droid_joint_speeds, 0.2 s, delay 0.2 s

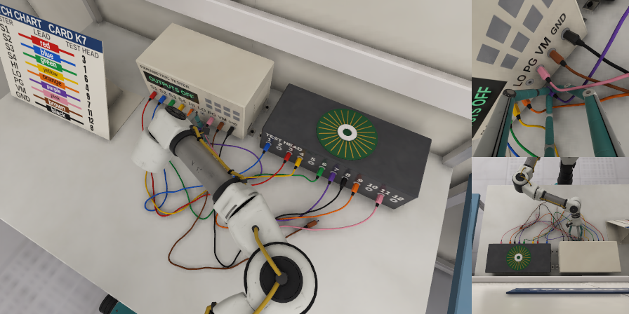R joints 100 25 -95 93 -129 65 68, 737 32 14, 68 12 -72, -71 -13 -69, 8, tips 0 -8 198, 11 4 199, -11 3 199. Torso joints 253. Base. Camera 386 -288 724, 40 21 -89, 47 -88 0

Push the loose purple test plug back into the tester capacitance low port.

[0.05, 0.02, 0.03, 0.05, 0.04, 0.05, -0.01, 1.00, 0.000, 0.000, 0.000, 0.000, 0.000, 0.000, 0.000, 0.000, 0.000, 0.000, 0.000, 0.000, 0.00]
